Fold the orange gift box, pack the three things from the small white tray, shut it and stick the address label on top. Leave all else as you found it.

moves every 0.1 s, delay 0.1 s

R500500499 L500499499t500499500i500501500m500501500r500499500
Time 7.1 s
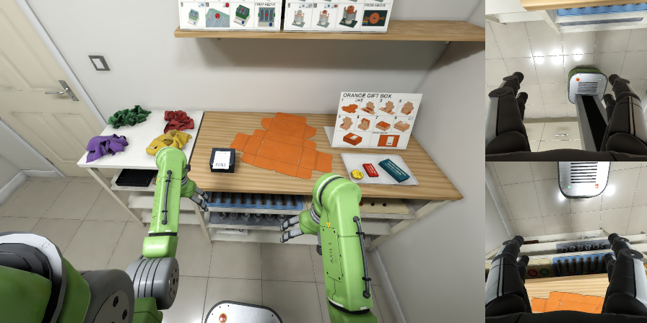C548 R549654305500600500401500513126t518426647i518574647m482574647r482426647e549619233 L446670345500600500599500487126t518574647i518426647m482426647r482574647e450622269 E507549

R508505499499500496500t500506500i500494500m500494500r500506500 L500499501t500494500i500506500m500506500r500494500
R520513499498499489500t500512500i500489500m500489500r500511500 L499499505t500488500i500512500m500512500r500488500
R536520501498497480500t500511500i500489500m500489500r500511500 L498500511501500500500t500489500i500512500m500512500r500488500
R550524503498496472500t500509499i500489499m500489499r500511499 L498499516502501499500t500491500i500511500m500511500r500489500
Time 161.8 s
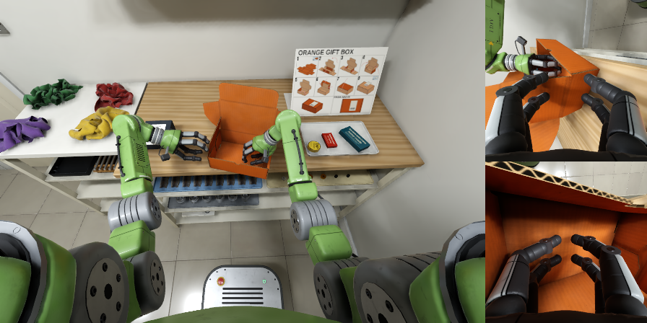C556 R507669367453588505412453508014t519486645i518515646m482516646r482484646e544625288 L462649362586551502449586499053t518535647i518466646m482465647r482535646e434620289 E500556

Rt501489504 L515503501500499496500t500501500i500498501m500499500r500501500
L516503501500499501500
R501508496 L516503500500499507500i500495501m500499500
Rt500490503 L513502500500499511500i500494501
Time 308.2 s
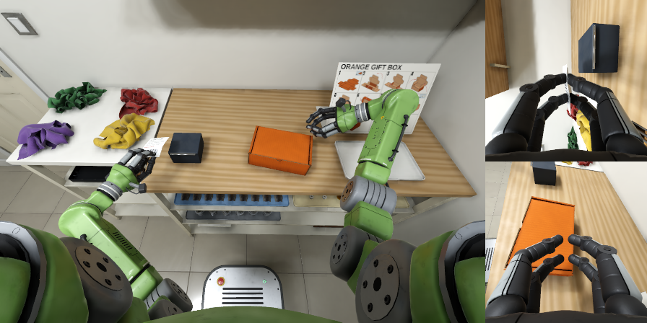C556 R566632378426563525516480597006t518489646i518511646m482511647r482489647e580614296 L420635347536517592495599484000t518505645i518495645m482499644r482508646e458639240 E500556

L511495498
hold
hold
hold
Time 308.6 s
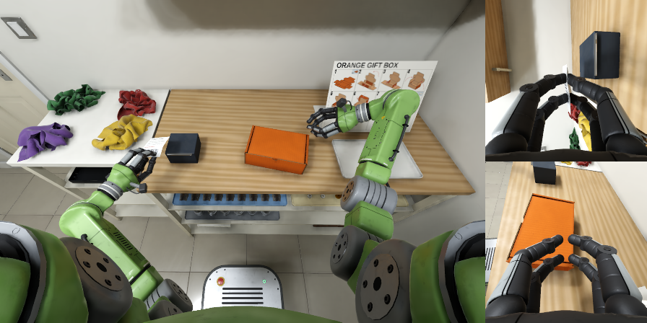C556 R564633378425561525516480597006t518489646i518511646m482511647r482489647e574614297 L418634347535517592494598484000t518505645i518495645m482499644r482508646e452639240 E500556

hold
Lm500536471r500456463
hold
hold
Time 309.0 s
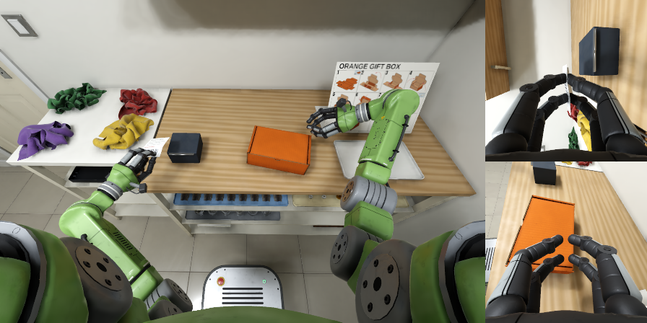C556 R565632378426562525516480597006t518489646i518511646m482511647r482489647e577614297 L419634347535517592494599484000t518505645i518495645m482499644r482508646e455639240 E500556

E492500
E472500
E451500
E443500
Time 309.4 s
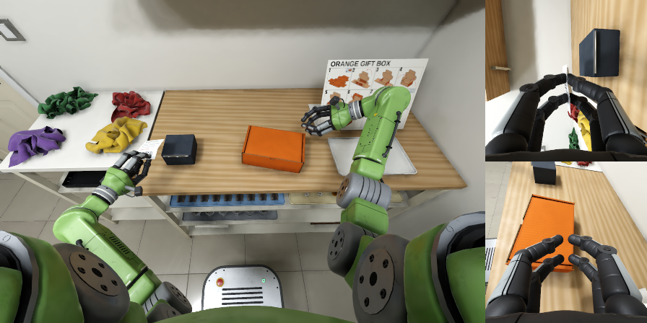C556 R552633383424562519507480598006t518489646i518511646m482511647r482489647e570614303 L409634339527517595495598483000t518505645i518495645m482499644r482508646e454639236 E495556

E455500
Lt500469476i500539467m500535471r500457463
Lt501470476m500535472
Lm500534472r500458463
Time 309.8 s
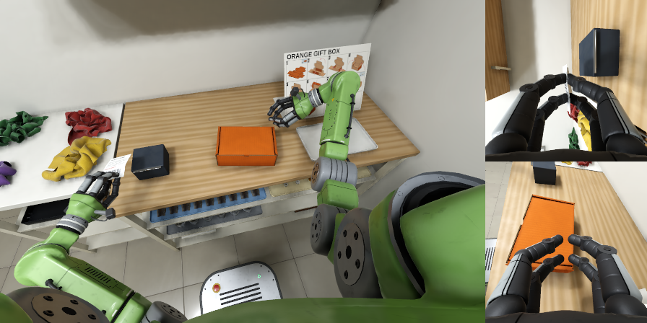C556 R528633390422562507492480598006t518489646i518511646m482511647r482489647e558614313 L394634325512517598498598483000t518504645i518495645m482498644r482508645e453639229 E486556

Lt501471476i500538468m500534472r500459463
Lt500472477i500536469m500533472r500460464
Lt500473477m500533472r500461465
R501499497501499500500 L501499501500501500500t500472478m500534473
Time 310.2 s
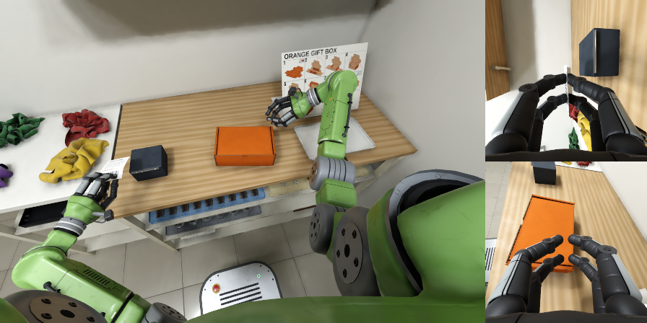C556 R528633390422562506492480598006t518489646i518511646m482511647r482489647e558614314 L394634324512517598498598483000t519505643i518495643m482497643r482506644e454639229 E486556

R508502488510494501500 L512496517499509500500i500537471r500461467
R516505477519489502500 L526493536497518500500t500471479m500536474
R520507471524486502500 L536491543496520500500i500538471r500460467
R521506470526485502500 L542490541496518501500t500470479
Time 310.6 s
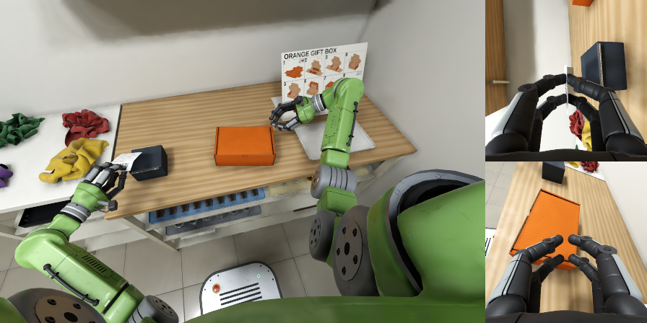C556 R533634382420559510480458588006t518489646i518511646m482511647r482489647e560620306 L403632336531521593494598480000t519505643i518495643m482497643r482506644e444639234 E486556

R521506470527485502500 L547490537497514502500m500537474
R521506471526486502500 L551490533498511502500
R514504480517491501500 L553491529499508502500r500459467
L555492526499506503500t500470479i500539470
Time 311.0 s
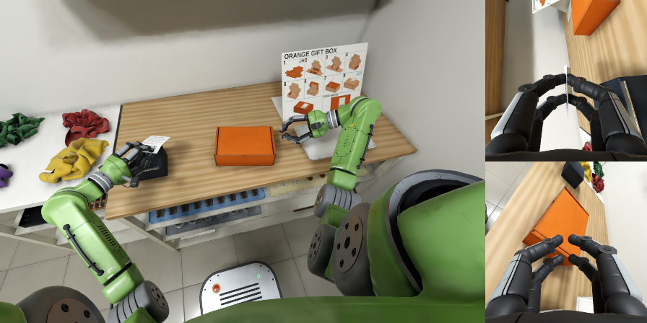C556 R541637372416553515468431565006t518489646i518511646m482511647r482489647e562627296 L425629351545525586488597478000t518504643i518495643m482497644r482506644e441637240 E486556

L556492524500504503500
L556493522500503503500
L558494520500501503500
L559495517501500503500t500469478i500540469m500538473r500458465
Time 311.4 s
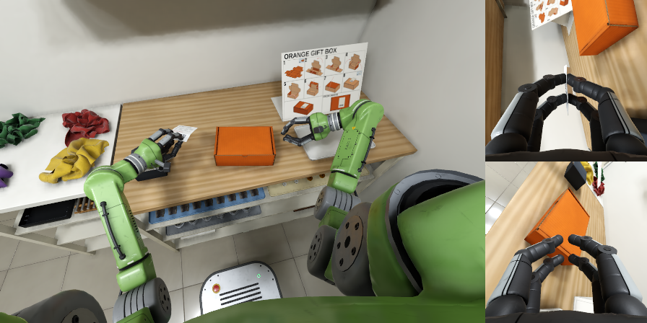C556 R541637372416553514467430564006t518489646i518511646m482511647r482489647e562627296 L448626361548528584482596478000t518504644i518495644m482497644r482506644e444637241 E486556

L560496515501499503500
L560497513501498502500
L560499511501496501500
L561502510501496501500
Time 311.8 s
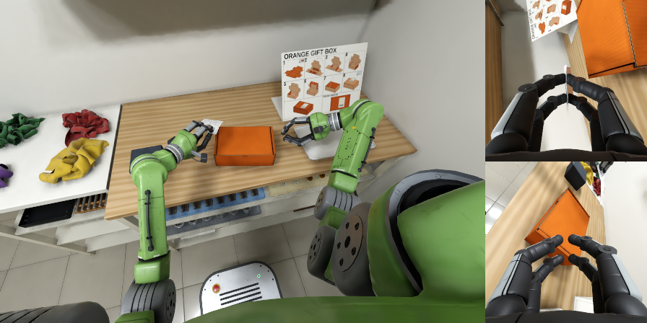C556 R541637372416553514467430564006t518489646i518511646m482511647r482489647e562627296 L474625368544528585480596478000t518504644i518495644m482497644r482507644e447637243 E486556

L561506508501496500500
L560510506501495498500
L556520502501495495500
L550526498501497492500
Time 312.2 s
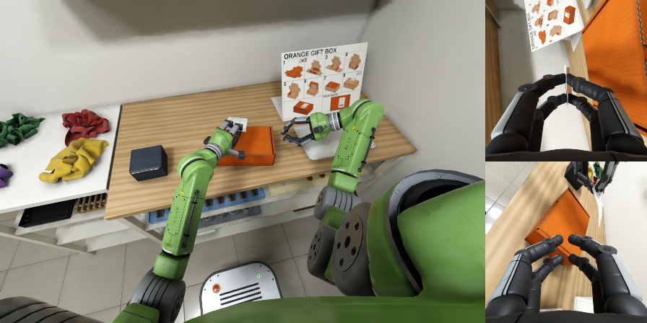C556 R541637372416553514467431564006t518489646i518511646m482511647r482489647e562627296 L498630371538527588484596478000t518504644i518495644m482497644r482507644e452637245 E486556

L531521496500499493500
L512508497
R499499498 L501501498
hold
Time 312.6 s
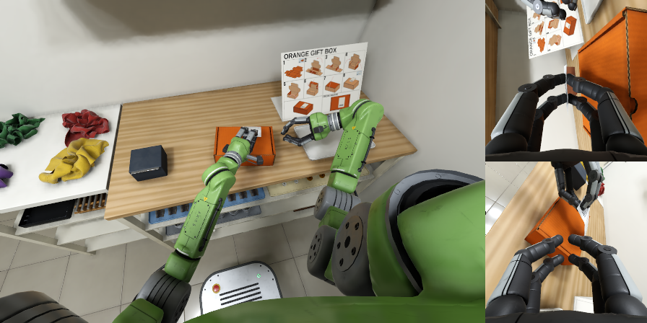C556 R541637372416553514467430564006t518489646i518511646m482511647r482489647e562627296 L507636370539524589490597478000t518504644i518495644m482497644r482507644e453638245 E486556

hold
hold
hold
L498499498
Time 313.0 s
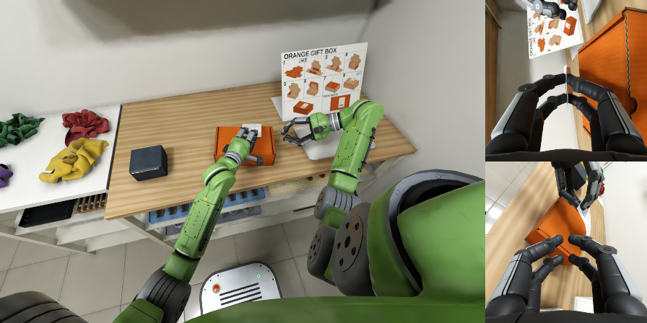C556 R541637372416553514467430564006t518489646i518511646m482511647r482489647e562627296 L507636370539524589490597478000t518504644i518495644m482497644r482507644e453638245 E486556

hold
hold
hold
R483498508505493495500 L500506499495497502500
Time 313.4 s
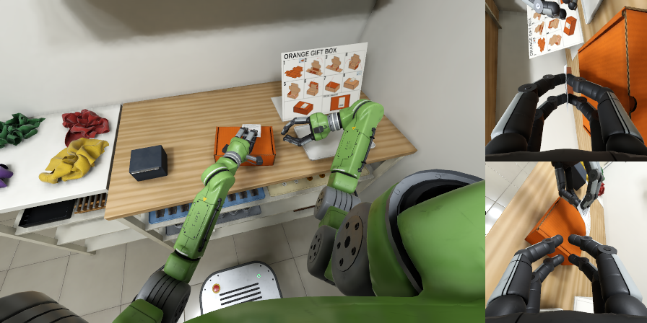C556 R541637372416553514467430564006t518489646i518511646m482511647r482489647e562627296 L506636370539524589490597478000t518504644i518495644m482497644r482507644e453638245 E486556

R466497516509486490500 L500514499489495504500
R457496520511483488500 L499517498487495505500
R457497519511483489500 L498516498488497505500
R457500517510485490500 L499509498492499503500
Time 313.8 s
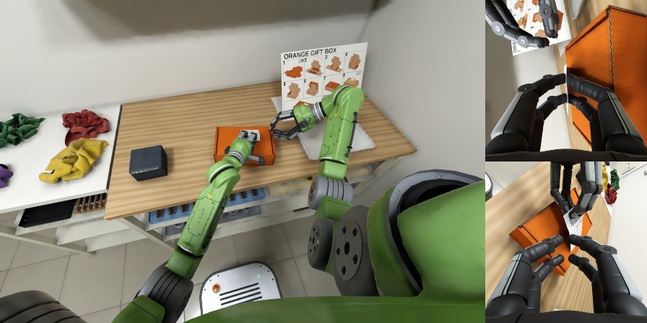C556 R523636380424565503442430541006t518489646i518511646m482511647r482489647e556623306 L506643370531542585485591460000t518504644i518495644m482497644r482507644e455636248 E486556

R456505513508487491500
R454510510506488493500
R456514507504490494500
R472519504 L499499498
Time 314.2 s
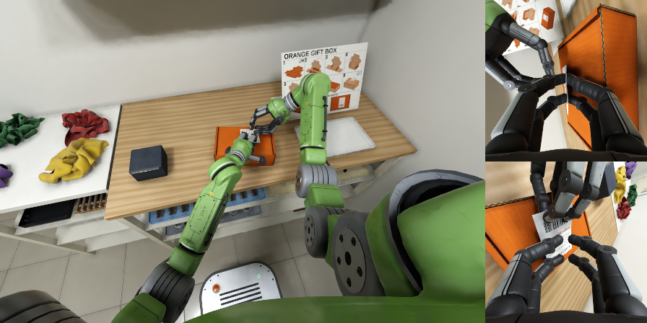C556 R507641384430571496430433527006t518489646i518511646m482511647r482489647e547620313 L506644370531544584485590459000t518504644i518495644m482497644r482507644e455636249 E486556

R490521501501499499500
R499518499501500500500
R501513498 Lt500476485i500533478m500530481r500465475
R500508497 L500498499500500500500t500491496i500512495m500511495r500486494
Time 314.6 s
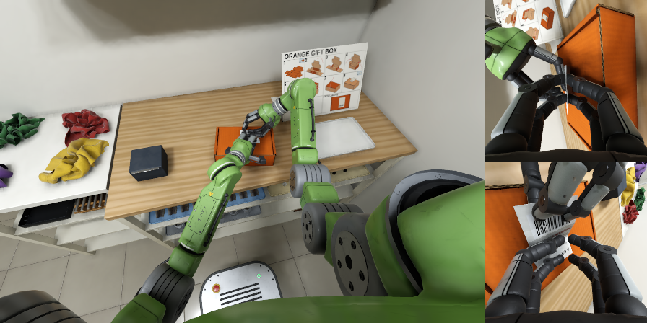C556 R504648385431572496429434525002t518493644i518511646m482511647r482491646e545622313 L506644369531544584485590459000t518504644i518494644m482497644r482507645e455636249 E486556

R500506497t500495503 L500498500t500501500i500500501m500499500r500500501
Rt500493503r500496501 L500497501499500500500t500501500i500499500m500499500r500501500
Rt501492504 Lt500502499i500499499m500498499r500501499
Rt501492503r500494502 L500499501t500502500i500498499m500498500r500501499
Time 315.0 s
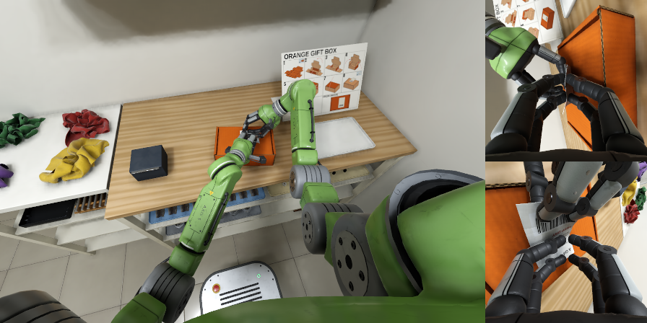C556 R505648386431572496429434525003t518492646i518511646m482511647r482493645e545622313 L506643370531545584485589458000t518506644i518492645m482495645r482510646e456635250 E486556

R499504498t501492503 L500499500499500501500t500507500i500495499m500492500r500504499
Rr500493502 Lt500516502i500486501m500484502r500512501
Rt500493502r500492502 L500498500t501520502i500486502m500484502r500514501
Rr500491503 L499498500499500500500t501519501r500512500
